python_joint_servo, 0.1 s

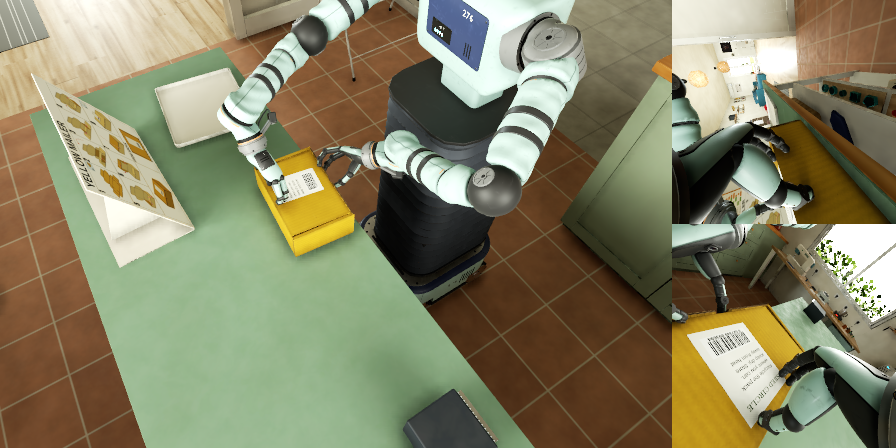R joints 70 14 -44 42 111 -85 -42, 568 2 908, 1 0 -100, -5 100 0, 47, tips 13 9 104, 18 70 106, 1 68 105. L joints 69 45 -99 119 152 50 -160, 423 14 884, 78 -7 -62, 6 100 -4, 51, tips 17 -8 104, 19 -69 105, -4 -73 102. Torso joints 286. Base. Camera 803 668 1775, -29 -48 -83, -85 53 -1
right.servo_j([1.226, 0.253, -0.760, 0.727, 1.944, -1.489, -0.727])
right.gripper.move(0.047)
right.move_thumb(0.013, 0.009, 0.104)
right.move_index(0.018, 0.070, 0.106)
right.move_middle(0.001, 0.068, 0.105)
left.servo_j([1.209, 0.790, -1.732, 2.070, 2.649, 0.868, -2.791])
left.gripper.move(0.051)
left.move_thumb(0.017, -0.008, 0.104)
left.move_index(0.019, -0.069, 0.105)
left.move_middle(-0.004, -0.073, 0.102)
torso.move(0.286)
base.move(0.000, 0.000, 0.000)

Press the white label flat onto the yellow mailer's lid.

right.servo_j([1.237, 0.239, -0.758, 0.688, 1.950, -1.497, -0.744])
right.gripper.move(0.048)
right.move_thumb(0.014, 0.010, 0.104)
right.move_middle(0.002, 0.070, 0.106)
left.servo_j([1.235, 0.763, -1.762, 2.005, 2.706, 0.838, -2.784])
left.gripper.move(0.036)
left.move_thumb(0.011, -0.010, 0.104)
left.move_index(0.018, -0.069, 0.105)
left.move_middle(0.008, -0.068, 0.107)
torso.move(0.285)
